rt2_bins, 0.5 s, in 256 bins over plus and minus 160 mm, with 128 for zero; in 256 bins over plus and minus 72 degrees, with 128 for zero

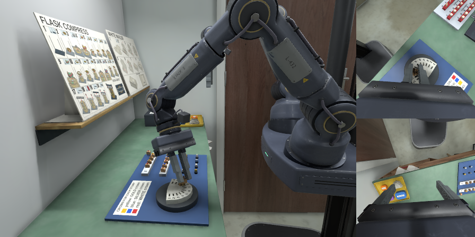R 410 -204 258, 0 0 -100, 0 100 0, 110. L 436 333 67, -35 36 -87, 72 69 0, 14. Camera 325 804 368, 24 -93 -27, -97 -23 -5

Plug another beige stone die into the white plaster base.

0 128 128 128 128 128 128 0 129 127 126 128 128 128 255
